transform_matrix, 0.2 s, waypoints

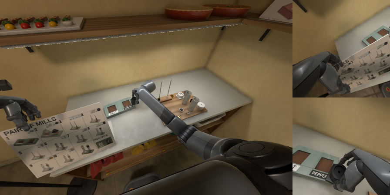R 658 -82 91, -7 33 -94, 100 3 -6, 31, tips 16 13 123, 26 75 125, 6 45 64, -14 42 56. L 433 355 338, -34 -8 -94, -90 -26 35, 59, tips 17 -9 124, 27 -85 125, 6 -85 125, -16 -85 121. Base. Head -16 47. Camera 127 -22 676, 66 -19 -73, -28 -96 0
right matrix: -0.010 0.998 -0.067 0.658 0.945 0.032 0.325 -0.082 0.326 -0.060 -0.943 0.091; gripper: 0.031; thumb: 0.016 0.013 0.123; index: 0.026 0.075 0.125; middle: 0.006 0.045 0.064; ring: -0.014 0.042 0.056
left matrix: 0.274 -0.901 -0.337 0.433 -0.962 -0.260 -0.085 0.355 -0.011 0.347 -0.938 0.338; gripper: 0.059; thumb: 0.017 -0.009 0.124; index: 0.027 -0.085 0.125; middle: 0.006 -0.085 0.125; ring: -0.016 -0.085 0.121
base: 0.000 0.000 0.000
head: -0.280 0.820

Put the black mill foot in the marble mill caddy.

right matrix: -0.093 0.991 -0.093 0.678 0.938 0.119 0.326 -0.041 0.334 -0.057 -0.941 0.086; gripper: 0.015; thumb: 0.018 0.027 0.122; index: 0.025 0.062 0.122; ring: -0.013 0.042 0.056
left matrix: 0.274 -0.901 -0.337 0.433 -0.962 -0.260 -0.086 0.356 -0.010 0.348 -0.937 0.338; gripper: 0.060
